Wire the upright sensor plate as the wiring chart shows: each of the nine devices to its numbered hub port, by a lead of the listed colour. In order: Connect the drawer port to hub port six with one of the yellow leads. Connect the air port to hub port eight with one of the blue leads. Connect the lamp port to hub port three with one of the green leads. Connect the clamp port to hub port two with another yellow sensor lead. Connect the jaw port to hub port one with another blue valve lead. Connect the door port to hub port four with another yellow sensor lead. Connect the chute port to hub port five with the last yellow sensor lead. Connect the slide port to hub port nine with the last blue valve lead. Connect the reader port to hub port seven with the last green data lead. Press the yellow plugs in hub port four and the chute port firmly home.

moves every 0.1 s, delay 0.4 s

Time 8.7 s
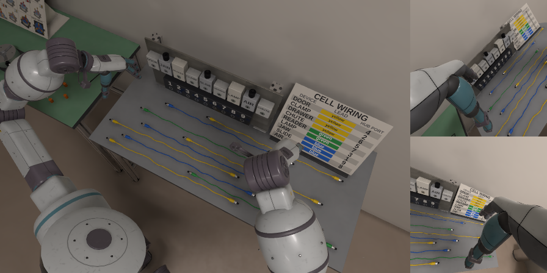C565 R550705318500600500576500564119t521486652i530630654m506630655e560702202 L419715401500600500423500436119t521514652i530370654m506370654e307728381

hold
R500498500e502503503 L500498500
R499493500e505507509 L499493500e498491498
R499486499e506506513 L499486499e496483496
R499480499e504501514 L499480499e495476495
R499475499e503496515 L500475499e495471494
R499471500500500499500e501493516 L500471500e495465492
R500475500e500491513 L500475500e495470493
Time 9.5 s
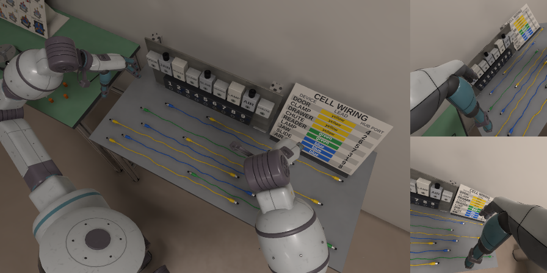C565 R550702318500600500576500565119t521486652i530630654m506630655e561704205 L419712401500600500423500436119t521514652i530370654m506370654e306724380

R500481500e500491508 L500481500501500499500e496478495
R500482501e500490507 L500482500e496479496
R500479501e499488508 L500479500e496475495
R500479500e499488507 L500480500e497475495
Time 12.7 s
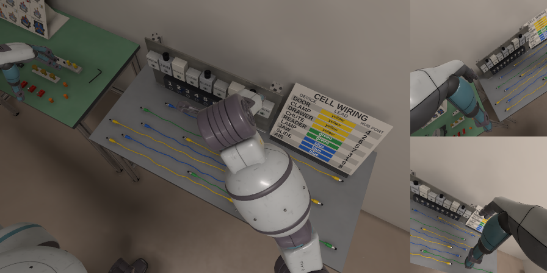C565 R514664333500600500552500585119t521486652i530630654m506630655e554685243 L364674371500600500447500415119t521514652i530370654m506370654e260674304

hold
hold
hold
hold
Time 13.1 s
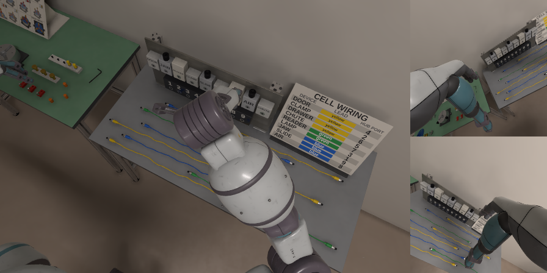C565 R505664334500600500547500589119t521486652i530630654m506630655e552685248 L354674362500600501453501412119t521514652i530370654m506370654e254674289

hold
hold
hold
hold
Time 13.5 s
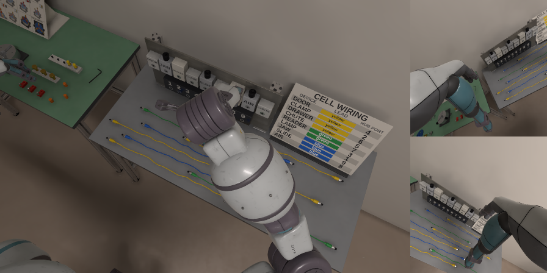C565 R506664336500600500547500588119t521486652i530630654m506630655e552685248 L354674363500600500453500412119t521514652i530370654m506370654e254674289

Ri499500500m500497500
Ri497500500m500476497
Ri494500500m501442479
Ri493500499m502432450
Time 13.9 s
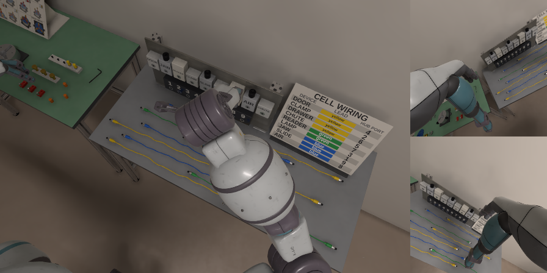C565 R506664336500600500547500588119t521486652i530630654m506630655e552685248 L354674363500600500453500412119t521514652i530370654m506370654e254674289

Rm502453445
Rm502482462
hold
Rm500500495
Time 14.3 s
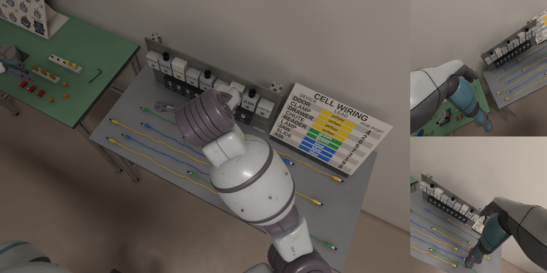C565 R506664335500600500547500588101t521486652i525629653m506586643e552685248 L354674363500600500453500412119t521514652i530370654m506370654e254674289

Rm500500498
Li499500500m500503500
Li497500500m500524497
Li494500500m501558479
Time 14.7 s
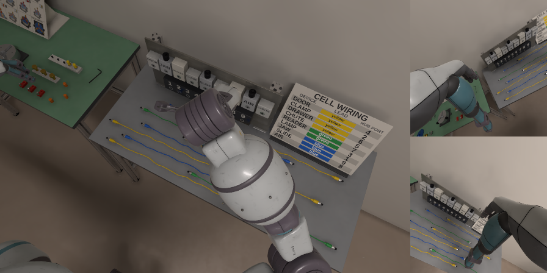C565 R506664335500600500547500588083t521486652i522626654m509554594e552685248 L354674363500600500453500412119t521514652i530370654m506370654e254674289

Li493500499m502567450
Lm502547445
Lm502518462
hold
Lm500500495
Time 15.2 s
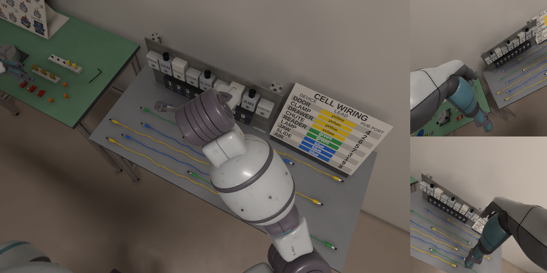C565 R506664335500600500547500588083t521486652i522626654m508554593e552685248 L354674363500600500453500412101t521514652i525371653m506414643e254674289

Rt500501500i499499500 Li499501500m500500498
R505506499500500499500t500504501i499495500e505499491 L506505501501501500500t500496501i499504500
R513514497500499498500t500507501i500493500e511498479 L516513503502502501500t500493501i500507500
R523522495500498497500t500509501i500493499e517496465 L526521505503504502500t500490501i500507499
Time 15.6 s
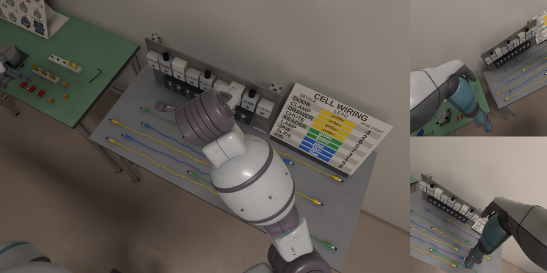C565 R506664335500600500547500588083t521486652i522626654m508554593e552685248 L354674363500600500453500412083t521514652i522374654m508446595e254674289

R531529495499498496500t500510501i500494499e519493456 L534527507504506502500t500490501i500507499
R536533495499497495500t500510500i500493499e518498457 L539530508506507502500t500490500i500507499
R536535496500497495500t500511500i500492500 L540533510506507502500t500489500i500508500
R536537496500497494500t500511500i500490496 L540535510507507502500t500489500i500510496
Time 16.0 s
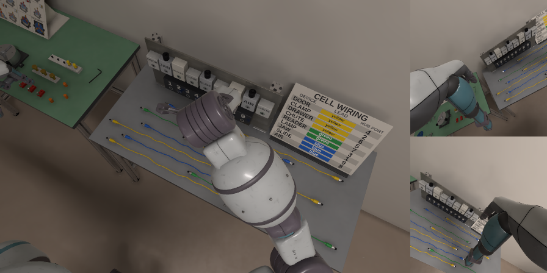C565 R508667335502600500546499589076t522490653i521618656m508554593e554684244 L357677364499600502452501412076t521510653i521381656m508446593e255673289

R537538497499497494500t500509498i501490490 L540536511507507502500t500491499i501511491
R537537496499496494500t500510492i502490485 L541534510507508502500t500491493i502510485
R536537496499496494500t502511486i503491485 L541533510507509502500t502490486i503509485
R536537495499497493500t502510482i502491490e509518472 L541534509507509502500t502490483i502508490
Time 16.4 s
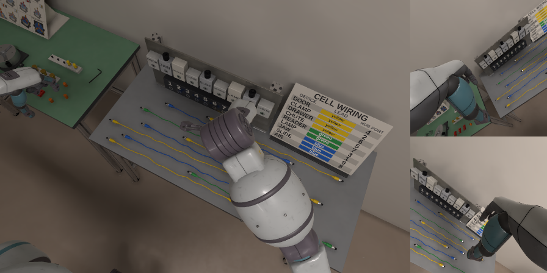C565 R522680333509600499543497590058t522503653i522609655m508554593e562685228 L372689367496600508444504417058t522497653i521391655m508446593e259665292

R536536496499497493500t502507487i502491496e508519473 L540534510507508502500i502509496
R536536496499496493500t500507493i500497499e506521477 L540534510508509502500t500494493i500503499
R535538497499496493500t500508498i501496500 L541535510508509502500t500492497i500503500
R536537497500496492500t499500501i500498499 L541535510508509502500t500494500
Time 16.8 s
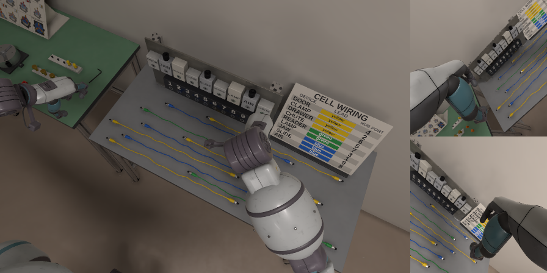C565 R538696332518598498538495593036t523518646i524594639m508554593e566695218 L389704372493598518435509425037t522483647i524406639m508446593e269654298

R536537496500496492500t500496502i500499500 L541534510507509502500t500499501i501506498m500500499
R536537495499496493500t500498500i500498500 L540534510507510502500t500504499i500502500m500500501
R535536495499496493500t500504499 L540534510508510502500t500501498i500501500
R535536496499496492500t500506499 L540535511508509502500t501496499m500500501
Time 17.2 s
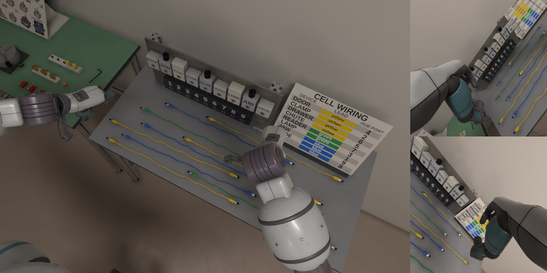C565 R553711330528596497532493594023t524527633i525587635m508554593e569703208 L405718377491595529426513434024t524474634i525413635m508446593e283645308

R535537497499496492500t500505499e501509481 L541534511508509503500
R536537496499496492500i501497499 L541534511508510503500t500495500
R536536496500496493500t500499500i500500501 L541534510508510502500t500496498i501505498m500500498
R536536495500496493500t500501500i500501500 L541534510508509502500t500501500i500501500m500500499
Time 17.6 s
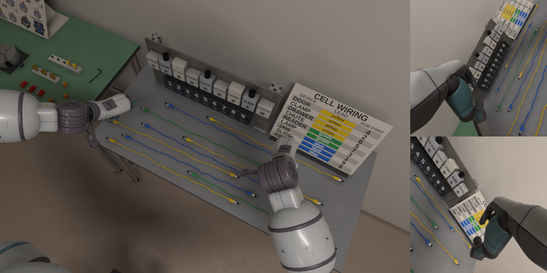C565 R569726328538592497526492596022t524527634i525584635m508554593e570710198 L422733381491592539417515446022t524474633i525416635m508446593e301642321

R536537496500496492500 L541534510508509502500t500501500i500499500e537530529
R536537496500496492500 L541534510508510503500t500500501m500500501e528545531
R535537496499496493500 L540535511508509503500e521559532
R535536497499497493500 L539534512508509502500e519564529
